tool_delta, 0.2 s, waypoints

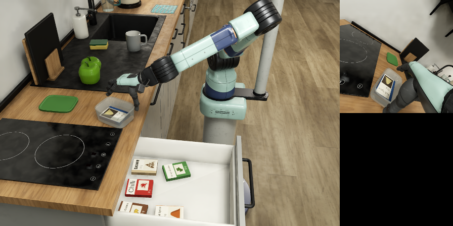R -183 685 985, -28 95 11, -86 -30 41, 96, tips 16 -17 121, 21 106 124, 4 111 123, -13 112 119, -28 108 100. Camera 975, 0 60 80, 100 1 0

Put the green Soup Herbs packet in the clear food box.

R507425497508504483500t500500500i500504498r500499500l500500500
